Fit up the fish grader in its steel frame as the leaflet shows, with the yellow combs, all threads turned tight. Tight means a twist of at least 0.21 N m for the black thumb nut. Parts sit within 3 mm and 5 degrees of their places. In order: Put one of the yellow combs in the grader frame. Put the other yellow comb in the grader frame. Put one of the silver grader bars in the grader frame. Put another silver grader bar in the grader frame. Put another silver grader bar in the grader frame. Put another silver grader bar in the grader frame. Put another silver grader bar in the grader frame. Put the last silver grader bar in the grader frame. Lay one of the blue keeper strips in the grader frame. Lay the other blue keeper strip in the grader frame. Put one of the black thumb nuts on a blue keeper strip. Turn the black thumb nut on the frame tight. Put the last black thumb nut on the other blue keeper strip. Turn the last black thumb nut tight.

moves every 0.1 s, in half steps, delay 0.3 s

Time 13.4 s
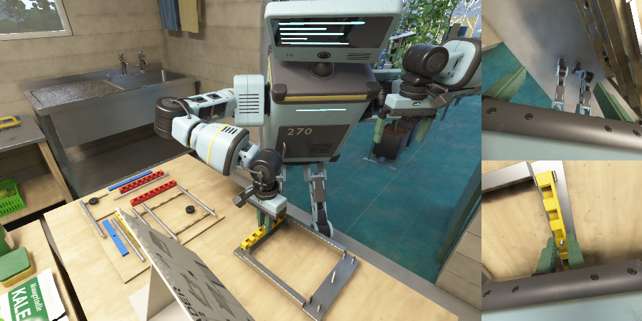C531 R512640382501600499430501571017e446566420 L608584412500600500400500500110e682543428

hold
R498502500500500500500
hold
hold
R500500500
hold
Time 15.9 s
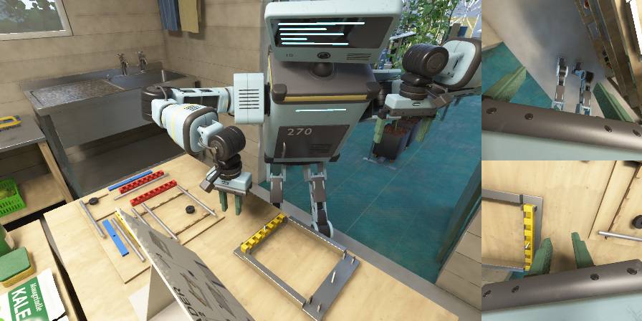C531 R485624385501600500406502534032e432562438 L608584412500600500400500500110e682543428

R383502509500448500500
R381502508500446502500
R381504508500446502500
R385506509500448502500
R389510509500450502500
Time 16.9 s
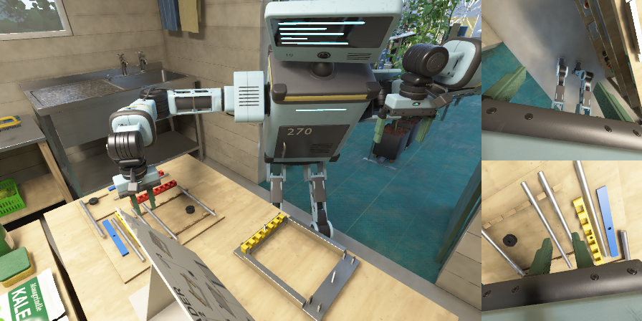C531 R421627391501600501417501444032e419571467 L608584412500600500400500500110e682543428

R457510504500492502500
R472506501
hold
R498500500500498500500
hold
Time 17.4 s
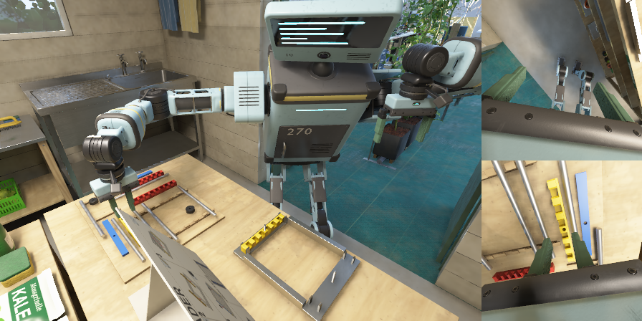C531 R406630392500600500428500431032e419571468 L608584412500600500400500500110e682543428

hold
R502516498
R502532498
R502542500
R502544500
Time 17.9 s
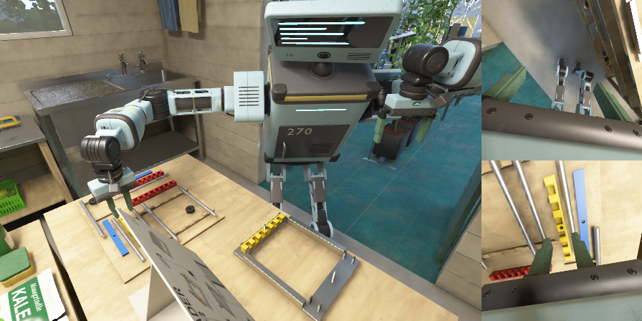C531 R405630392500600500428500430032e419571468 L608584412500600500400500500110e682543428

R500538500e502510496
R500532500e502508496
R500522500e502504496
R500514498e502502498
R500508500
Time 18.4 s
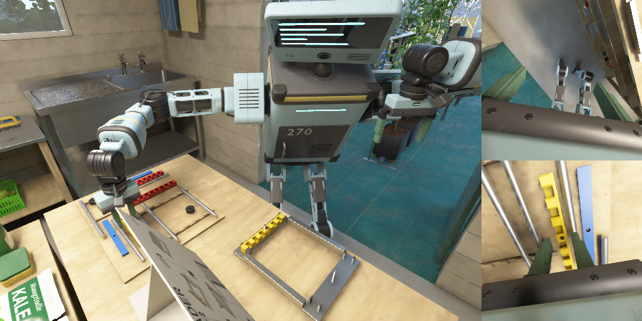C531 R406642392500600500428500430032e419573466 L608584412500600500400500500110e682543428

hold
hold
R500500500500500500476
hold
hold
hold
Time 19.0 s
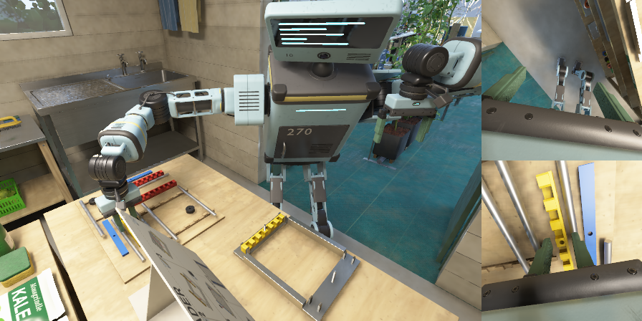C531 R406644392500600500428500430031e419573466 L608584412500600500400500500110e682543428

hold
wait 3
R500480500
R500460500
R504440498500498500500
R513430495500494500500
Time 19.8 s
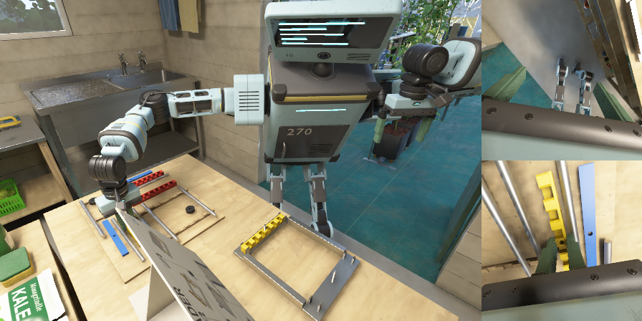C531 R405642391500600500428500430017e419573466 L608584412500600500400500500110e682543428

R539432488500486500500
R568442479500476500500
R593464471502468500500
R608488468502464500500
R616500467500460498500e510490457
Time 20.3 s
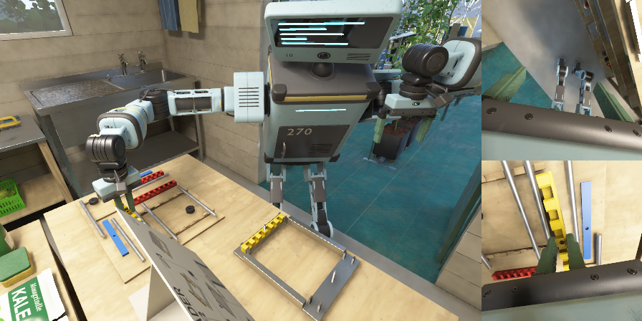C531 R414625389500600500436499423017e419570466 L608584412500600500400500500110e682543428

R616500467500460498500e513494451
R614500467500462498500
R614500465500462498500
R616500465500460498500
R616500465500460500500
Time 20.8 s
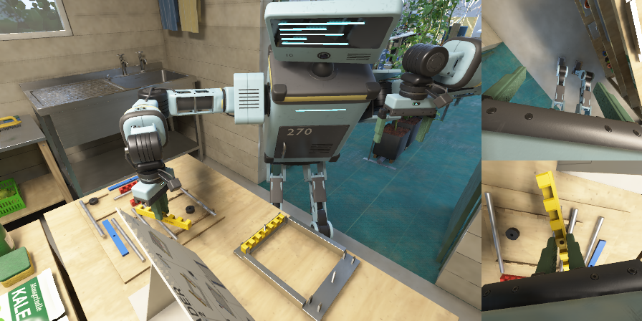C531 R442624381499600500464500407017e422568457 L608584412500600500400500500110e682543428

R614500465498460500500
R614500467498462498500e547488430
R614500467500462498500e553494429
R604500468500464500500e557498431
R564498478500476500500e538498458
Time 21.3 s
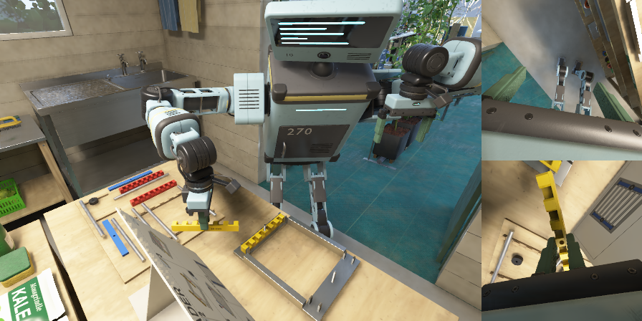C531 R473624371500600500502500400017e431562438 L608584412500600500400500500110e682543428

R523500492e513496487
hold
hold
hold
hold
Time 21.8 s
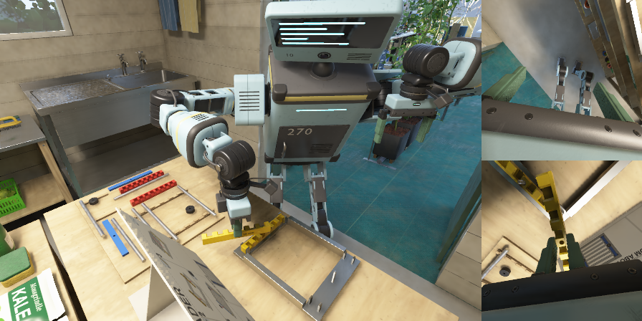C531 R491624366500600500523500403017e443561425 L608584412500600500400500500110e682543428

R517500496500496500500
R537500490500492500500
R558502482500486500500
R573502477500478500500
R587504474500472500500e561504452
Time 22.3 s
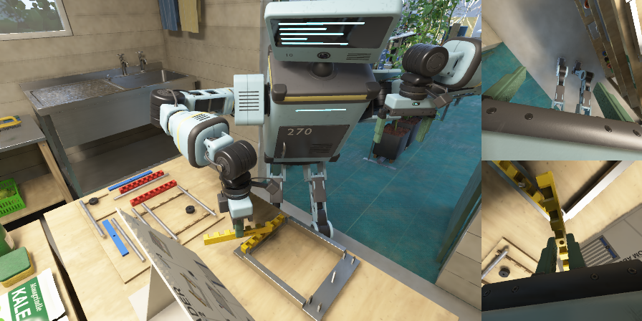C531 R494624365500600500525500403017e443561424 L608584412500600500400500500110e682543428

R591504473498470500500e567508452
R558504482498480500500
R519502494
hold
hold
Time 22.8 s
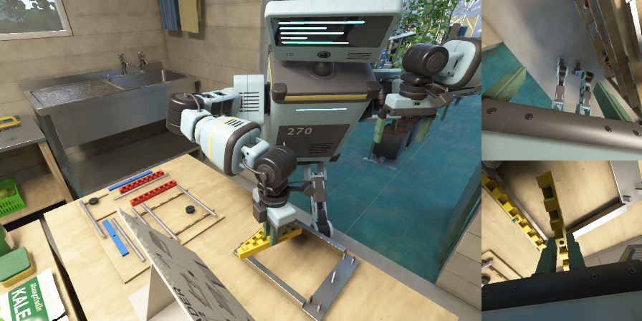C531 R515625359500600500546500411017e458561412 L608584412500600500400500500110e682543428

hold
hold
hold
R496500500 B500500501
R494500499 B499500503
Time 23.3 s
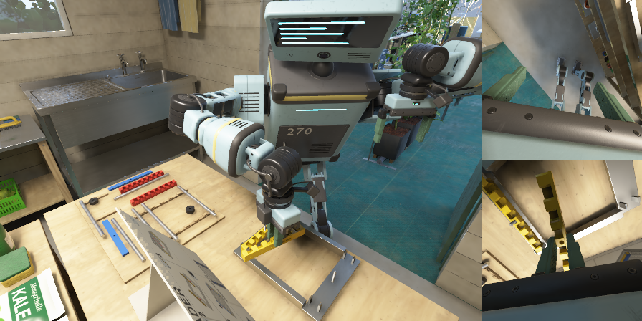C531 R516625358500600500547500412017e460561411 L608584412500600500400500500110e682543428

R492498499500502500500 B498499505
R492498501500504500500 B498499506
R488500501 B498499507
R484500500500504500500 B497499508
R482500500 B496499510
R480500500500504500500 B496499511
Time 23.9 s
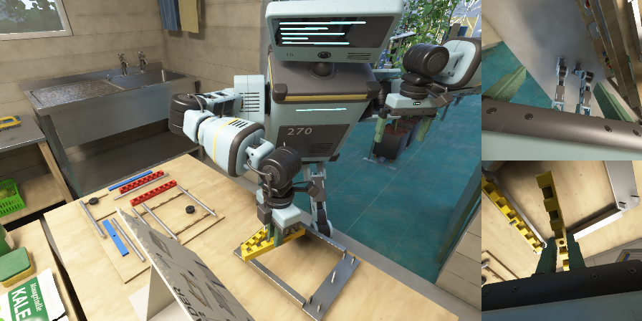C531 R516625358500600500546500411017e460561411 L609584414500600500400500499110e683543431

R480500500500506500500 B496499512
R476500500500506500500 B495498514
R474500499500506500500 B495498515
R472498501500506500500 B495498516
R470498501500506500500 B494498517
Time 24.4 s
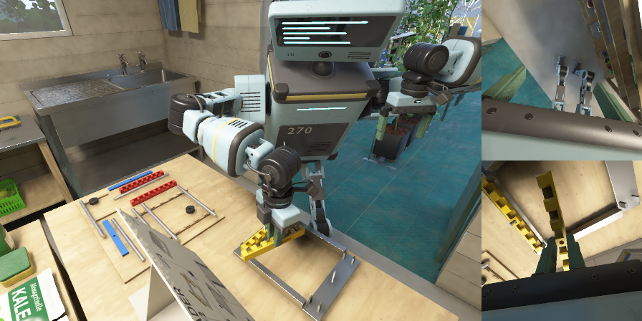C531 R516625358500600500546500411017e460561411 L612584417500600500400500495110e685543436

R470500499500506500500 B493498518
R468500499500508500500 B493498519
R466498501500508500500 B493497520
R464500500500508500500 B493497521
R462500500500510500500 B493497522
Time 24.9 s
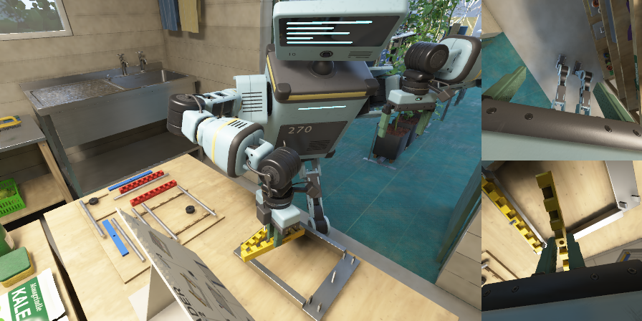C531 R516625358500600500547500412017e459561410 L616584423500600500401500489110e688543447

R462500500500510500500e477510512 B493497522
R460500498500508502500 B492497522
R458500500502508502500 B492498523
R460498500500510500500 B492498524
R460498500500510500500 B491497524
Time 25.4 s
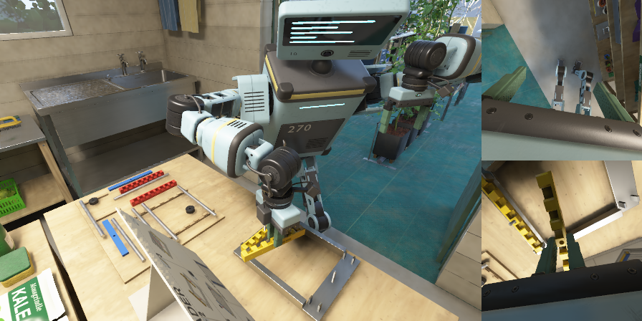C531 R516625358500600500546499411017e458561409 L620584432500600500402500481110e690543461

R458500500500510500500 B491497525
R456500502500510500500 B492497525
R458500500500510500500 B492497525
R460500498500510500500 B491497524
R458500500500510500500 B491497524
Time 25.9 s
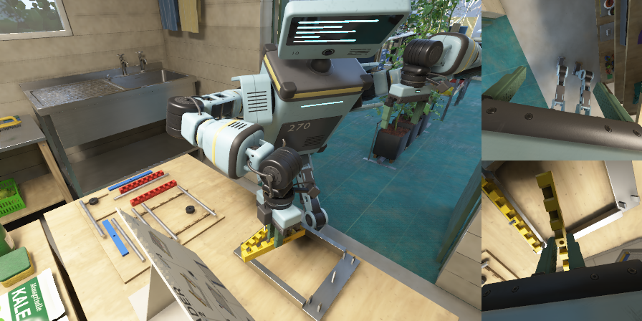C531 R516625358500600500547500411017e458562409 L624584442500600500404500472110e691543478

R458498502500510500500 B492497524
R458498500500510500500 B492497524
R460500498500508500500 B492497524
R460500500500508500500e474510516 B492497523
R462500500500508500500e474512516 B492497523
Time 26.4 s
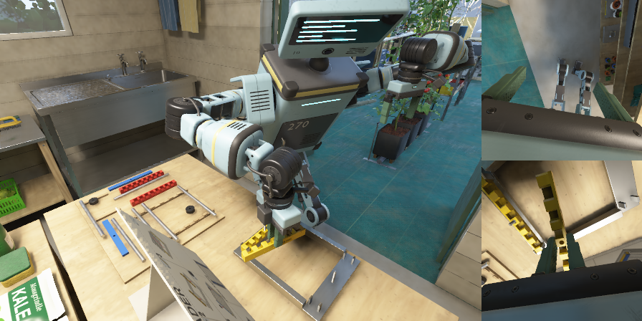C531 R516625358500600500546500411017e458563408 L628584453500600500407500462110e691543497

R462500500500510500500 B492497522
R464498498500510500500 B492497521
R464500498500508500500 B493497520
R466500501500508500500 B493498520
R468500499500508502500 B494498519
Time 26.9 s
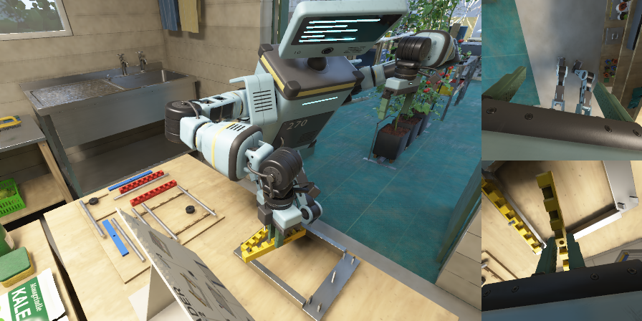C531 R516625357500600500547500411017e457564407 L630584462500600500411500455110e689543510

R470500499500506502500 B494498518
R472500499500506500500 B494498516
R474500501500506500500 B494498515
R476498502500506500500 B495498515
R478498500500506500500 B496498514
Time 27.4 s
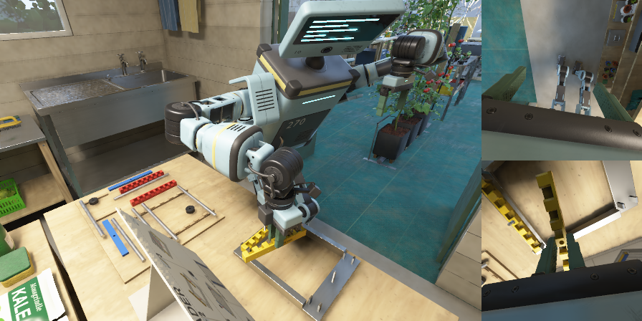C531 R516625357500600500547500412017e457565407 L631584471500600500414500449110e687543523

R480500498500504500500 B496499512
R482500498500504500500 B496499510
R484500500500504500500 B497499509
R486500501 B497499508
R488502499500502500500 B498499507
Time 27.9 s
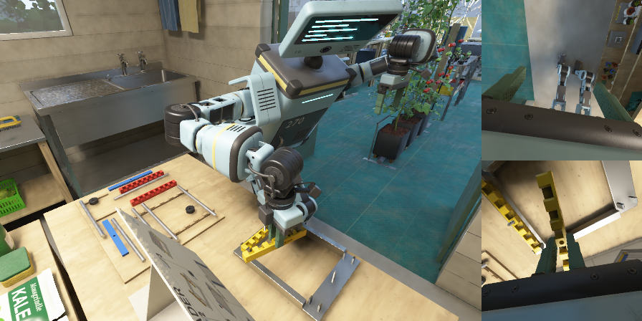C531 R516625357500600500547500412017e457566407 L632584477500600500417500444110e684543533

R492500499500502500500 B498499506
R494498499500502500500 B499500504
hold
B500500501
R500500500
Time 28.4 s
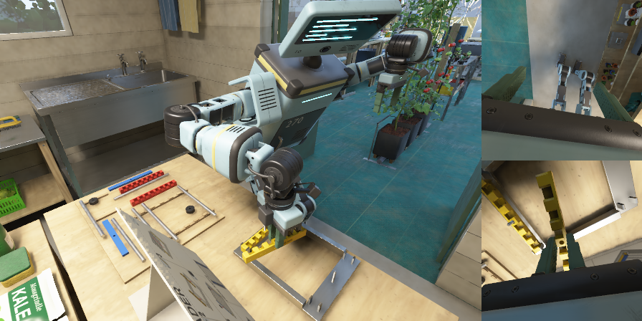C531 R517625357500600500547500412017e457567406 L632584481500600500419500442110e683543537

hold
hold
hold
R518502496500496500500
R537506492500490500500
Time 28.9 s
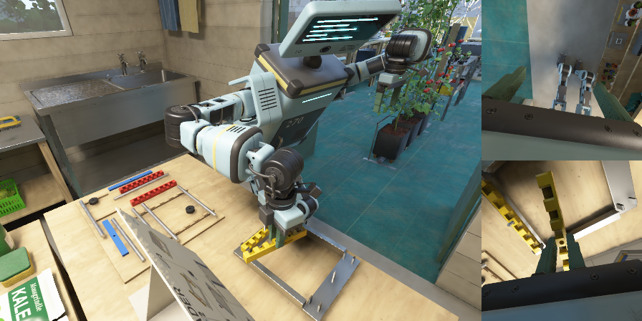C531 R517625357500600500547500412017e457567406 L632584481500600500419500441110e683543537

R554510487500484500500
R562510484500480500500
R568510483500476500500
R570510481500476500500
R562510484500480500500
